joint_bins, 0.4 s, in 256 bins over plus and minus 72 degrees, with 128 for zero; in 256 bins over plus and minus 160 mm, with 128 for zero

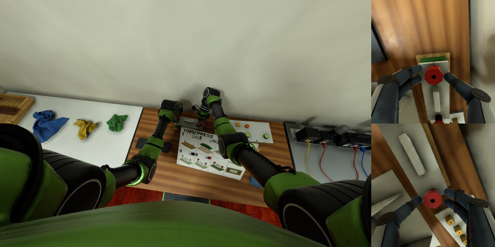R joints -14 32 51 27 -113 45, 573 -55 112, 0 0 -100, 89 -46 0, 43, tips 0 -31 146, 12 29 147, -12 29 147. L joints -11 11 83 7 -54 169, 596 113 110, 0 -1 -100, 94 -33 0, 43, tips 0 30 145, 12 -29 147, -12 -29 146. Torso joints 829. Base. Camera 100 7 956, 47 5 -88, 10 -99 0

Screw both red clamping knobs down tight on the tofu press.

128 128 128 128 128 128 67 128 132 128 128 123 128 128 123 128 128 128 128 128 128 128 68 128 124 128 128 133 128 128 132 128 128 128 128 128
